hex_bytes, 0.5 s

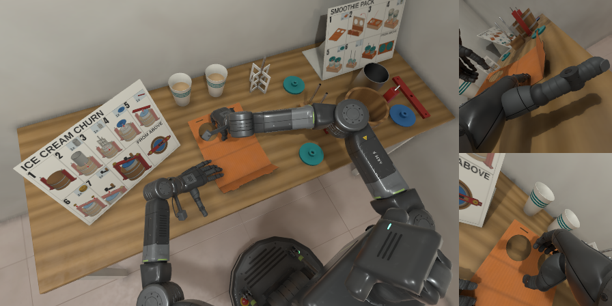R 28 852 487, 1 100 0, -43 0 90, 59, tips 15 12 124, 21 85 125, 4 86 125, -12 88 122, -27 89 109. L -29 969 309, 19 97 14, -81 24 -54, 96, tips 123 -11 37, 25 -131 110, 4 -139 114, -15 -129 112, -38 -123 85. Base. Camera 949, 7 90 42, 100 -8 0

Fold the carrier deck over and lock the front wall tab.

721BB98889EF8077B653D7F472781680085B8007FC8408008008008008008008007FF7FB8018008008000AC8008008007EE84C83781480C81982380D7F0800800800800800800
